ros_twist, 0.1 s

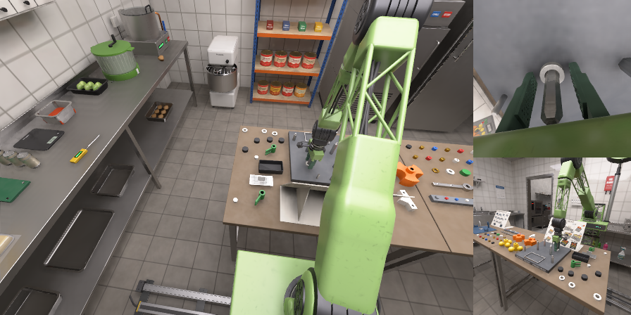R 720 -99 35, -1 0 -100, 99 11 -1, 48. Base. Camera 16 205 872, 64 9 -77, 13 -99 0

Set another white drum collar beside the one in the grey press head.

twist: {linear: {x: 0.001, y: 0.000, z: 0.022}, angular: {x: 0.00, y: 0.00, z: 0.00}}
gripper: {position: 0.049}
cmd_vel: {linear: {x: 0.000, y: 0.000}, angular: {z: 0.00}}
